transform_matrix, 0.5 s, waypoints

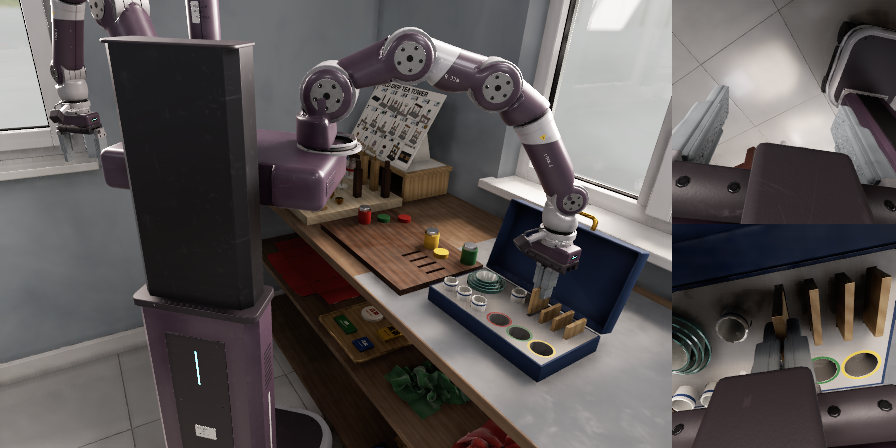R 114 -663 95, 0 0 -100, -73 -69 0, 7. L 203 516 258, 0 0 -100, 0 -100 0, 94. Base. Camera -825 -400 645, 89 19 -42, 22 -97 3
right matrix: 0.687 -0.726 -0.003 0.114 -0.726 -0.687 0.002 -0.663 -0.003 0.001 -1.000 0.095; gripper: 0.007
left matrix: 1.000 0.000 -0.001 0.203 0.000 -1.000 -0.001 0.516 -0.001 0.001 -1.000 0.258; gripper: 0.094
base: 0.000 0.000 0.000

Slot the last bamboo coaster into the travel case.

right matrix: 0.687 -0.726 -0.003 0.114 -0.726 -0.687 0.001 -0.663 -0.003 0.002 -1.000 0.083; gripper: 0.000
